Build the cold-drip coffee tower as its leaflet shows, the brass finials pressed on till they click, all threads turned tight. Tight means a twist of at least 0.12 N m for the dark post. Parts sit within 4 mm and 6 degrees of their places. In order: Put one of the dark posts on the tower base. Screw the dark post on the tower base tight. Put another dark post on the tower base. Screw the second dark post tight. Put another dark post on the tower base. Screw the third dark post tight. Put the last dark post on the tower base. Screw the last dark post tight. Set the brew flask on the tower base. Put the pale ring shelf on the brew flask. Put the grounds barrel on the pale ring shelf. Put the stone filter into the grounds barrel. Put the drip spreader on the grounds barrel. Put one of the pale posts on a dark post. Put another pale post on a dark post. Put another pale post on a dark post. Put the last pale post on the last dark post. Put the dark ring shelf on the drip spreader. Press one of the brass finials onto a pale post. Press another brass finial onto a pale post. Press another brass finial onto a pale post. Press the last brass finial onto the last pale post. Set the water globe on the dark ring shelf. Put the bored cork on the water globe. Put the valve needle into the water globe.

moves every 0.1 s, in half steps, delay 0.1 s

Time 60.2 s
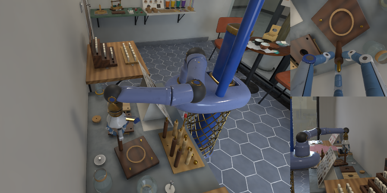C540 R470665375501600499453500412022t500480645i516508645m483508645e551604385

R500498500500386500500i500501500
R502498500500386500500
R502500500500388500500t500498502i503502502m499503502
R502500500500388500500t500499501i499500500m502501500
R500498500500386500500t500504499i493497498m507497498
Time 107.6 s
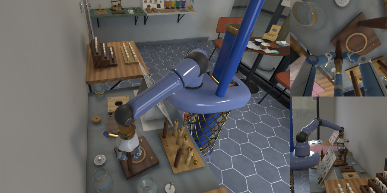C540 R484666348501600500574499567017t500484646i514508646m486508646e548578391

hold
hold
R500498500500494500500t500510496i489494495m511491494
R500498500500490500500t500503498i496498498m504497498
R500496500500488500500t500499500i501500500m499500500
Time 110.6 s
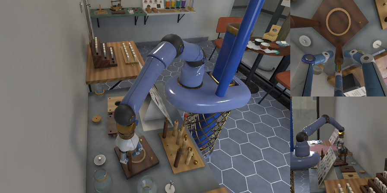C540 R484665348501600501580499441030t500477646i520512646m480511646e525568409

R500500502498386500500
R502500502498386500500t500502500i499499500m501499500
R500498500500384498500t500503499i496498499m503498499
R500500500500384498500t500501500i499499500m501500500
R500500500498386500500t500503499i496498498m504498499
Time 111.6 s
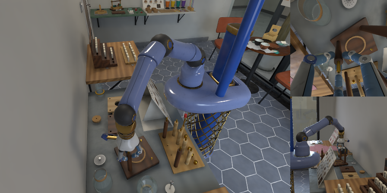C540 R485665348501600500558499582025t500480646i517510646m482510646e516570415

Rt500502500i498499500m501499500
R500500500500504500500t500506500i495497500m505497500
R502500500500506500500t500505500i494497500
R502500500500506500500t500505500i495497500m504497500
R500500500500516500500t500502499i498499499m502499499
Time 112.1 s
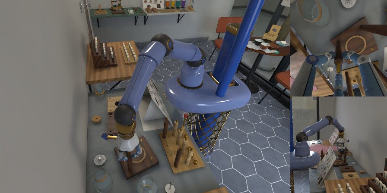C540 R485665348501600500561499579019t500483647i515508648m484509647e516570415

R500502500500552500500t500510495i488493492m512493493
R500502500500592500500t500518490i478488485m521487486e523492484
R500500500500612500500t500523487i472484479m527483480
R500500500500614500500i473485480m526483481
R500500500500614500500t500521488
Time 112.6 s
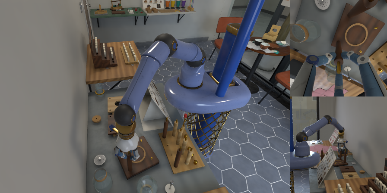C540 R485666348501600500599499513016t500485646i514507646m487509646e521569412

R500498500502616500500i473485481m525483482
R500498500502616500500
R500498500502616502500
R500498500500614502500
R500498500500614500500
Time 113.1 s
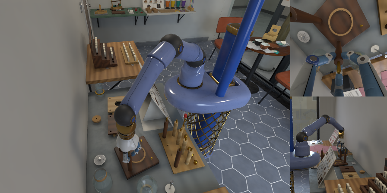C540 R485666348501600500560500420016t500485646i514507646m487509646e526568408

R500498500500616500500
R500498500500616500500
R500498500500614500500i472486481m524482482e527504480
R498498500500614500500
R500498500502616500500
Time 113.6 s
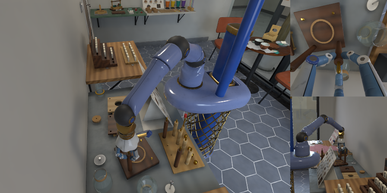C540 R485666348502600500459500409016t500484646i513507646m486509646e533569403

R498498502502616500500
R500498500500614502500
R500498500500614502500
R500498502500614500500
R500498502500616500500
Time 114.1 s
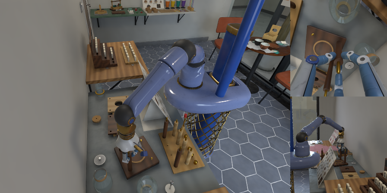C540 R485666348502600500400502492016t500484646i513507646m486509646e537570400

R500498502500616502500
R500498502502616502500
R500498502502614500500
R500498500500610500500e521514484
R500498500500590500500
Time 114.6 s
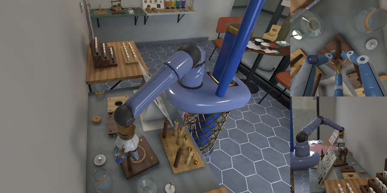C540 R484666348502600500444501583016t500484646i513508646m486509646e542573396

R500498500500566502500
R500498502500554502500
R502498502500550500500
R502498500500550500500
R500498500500552500500
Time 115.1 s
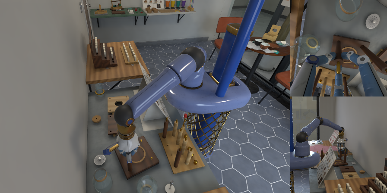C540 R484666348501600500495500600016t500484646i513508646m486509646e545575394

R500498500500552500500
R500498500500552500500
R500498500500552500500m523481482
R500498500500550500500
R500498500502550500500i471489481m521479482
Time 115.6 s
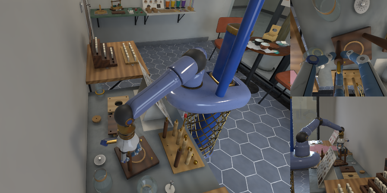C540 R484666348502600500541500591016t500485646i515505646m488511646e546576393

R500498500502550500500
R500498502500538502500i469492481m519477482
R500498502500526502500
R500498500500520500500i468493481m518475482
R500500500500498500500
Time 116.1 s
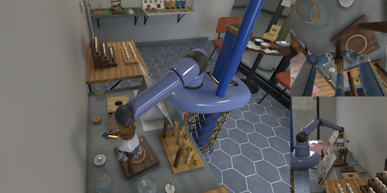C540 R484666348501600500567499574016t500485646i516504646m489511646e547578392

Rt501521488i468494481m518474482
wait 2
Rt501521488i468494481m518474482
Rt501518490i472495484m519480484
Rt500508496i488497495m508492495
R500498500500500500500t500499500i500500501m500500501
Rt500499500i501501500m499500500
R500496500t500498500i501501500m498500500
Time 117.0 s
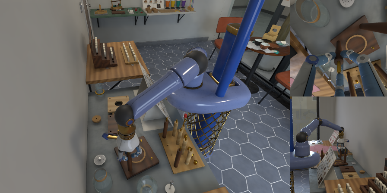C540 R484666348501600500564499577019t500483646i517505647m487512647e547577392

R500482500t500498500i501501499m498500499
R500464500500502500500t500496499i503503499m496501499
R502450502t500495500i505506499m494501500
R502444502i503506500
R502442502500496500500m496500501
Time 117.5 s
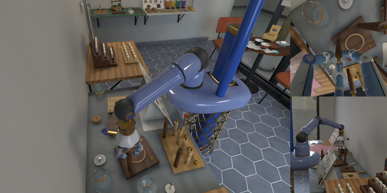C540 R485657348501600500564500577030t500478646i521510646m482513646e548573394

R506440506500492500500t500498501m497500501
R526458530500468500500i501501500m498500500
R550480556500438500500t500498500
R566494573502420500500m499500500
R570500579502414498500
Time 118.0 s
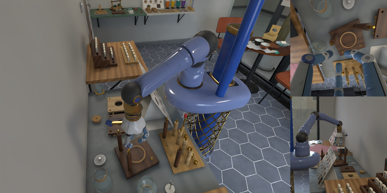C540 R494648358500600499530501595034t500475647i522512646m479513646e557557401

R570504579502412498500e541428557
R570504579502412500500
R572504579502412500500
R572504581502412500500
R570504581502412500500
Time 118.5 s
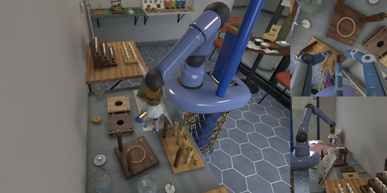C540 R513649379500600499452501588035t500475646i522512646m478513647e565538420

R572504579502412498500
R570506577504414498500
R566508573502420500500
R548518552502440500500
R526530530502466498500
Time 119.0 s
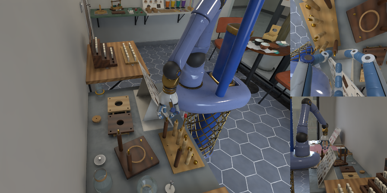C540 R530651398500600499406500534035t500475646i522512646m478513647e567529438

R509526511502486498500
R502510504
hold
hold
R500500500
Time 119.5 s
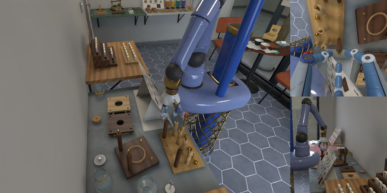C540 R532654399501600500404501528035t500475646i522512646m478513647e566529437

hold
hold
R502502500
hold
R500500500
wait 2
R496518502500498502500
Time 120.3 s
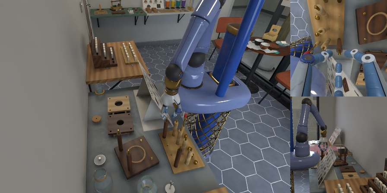C540 R532655399501600500404501528035t500475646i522512646m478513647e566529437

R494540502
R496552500500498502500
R498552502
R500548502
R500538502t500502500i498499500m502498500
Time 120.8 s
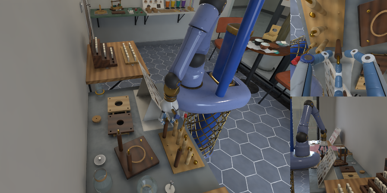C540 R531667400500600500404500527035t500475646i522512646m478513647e562534426

R500522500t500505500i496498500m504497500
Rm504497500
Rt500505500i496498500m505498500
Rt500505500i496498500m505498500
Ri496498500m505498500
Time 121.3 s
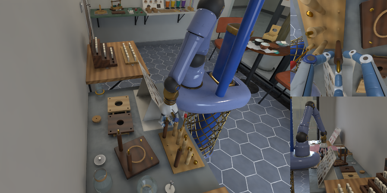C540 R531670400500600500404500527023t500481646i517510646m484510647e561536424

Rt500505500i496498500m505497500
Rt500501500i499500500m501499499
Rt500506497i493496496m508495495
Rt500511494i485492492m515491491
R500496500t500515492i481489488m519489488
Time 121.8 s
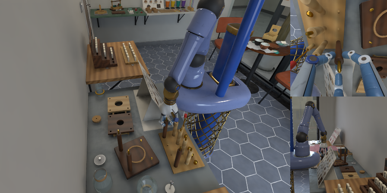C540 R531670400500600500404500527017t500484646i515509646m486508646e561536424

R500478500i482490489
R500458500500496500500
R494452498500474500500t500513493
R486458495502448500500
R477474494502426500500e491494517
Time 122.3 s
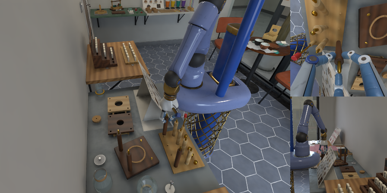C540 R529661399500600500400500508016t500485646i515508646m487508646e563532432

R475488492502412500500e482500505
R473494492502408500500e476502502
R473496490500408500500e474504502
R473496492500408498500e474504502
R473496492500408500500
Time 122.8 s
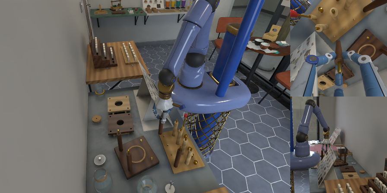C540 R523659397500600500427500431016t500485646i515508646m487508646e557532433

R473496492500408500500
R473496492500408500500
R473496492502406500500
R473496492500406500500
R473496492500408500500
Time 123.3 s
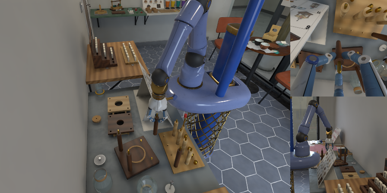C540 R515658395500600500505500400016t500485646i515508646m487508646e550533434

R473496492500408500500
R473496490500406500500
R473498492500408500500
R473496492500408502500
R473496492500408502500e478508504
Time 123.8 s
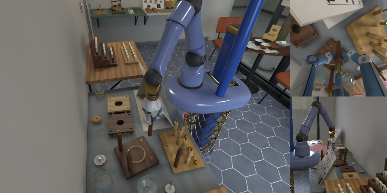C540 R508657392500600500579500439016t500485646i515508646m487508646e542535437

R475496492500408500500e476508504
R475496492500406500500e473510508
R473496492500406500500e471510510
R473498492500408500500
R473500492500410500500
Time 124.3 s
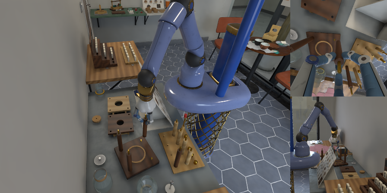C540 R501656390500600500598500520016t500485646i515508646m487508646e534538439

R475504492500414500500
R481514493500434500500
R488524497500458500500
R494518498498480500500
hold
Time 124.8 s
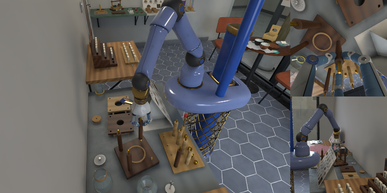C540 R497660388500600500575500566016t500485646i515508646m487508646e527542439

R502498502500500502500
hold
R500500500500500500500
hold
hold
